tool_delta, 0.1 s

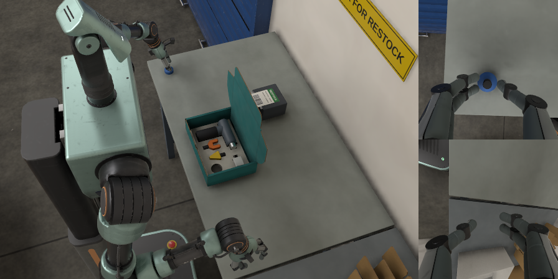R 132 1319 468, 32 95 5, 79 -30 53, 40, tips 0 -29 145, 12 28 147, -12 28 147. L -188 1428 1415, 30 95 10, 31 0 -95, 30, tips 0 24 145, 12 -23 146, -12 -23 146. Base. Camera 1475, 0 82 57, 100 0 0

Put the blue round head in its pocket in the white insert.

R500500500500500500499t500501500i500500500m500499500 L499500502500500500492t500495500i500505500m500504500 B500500500
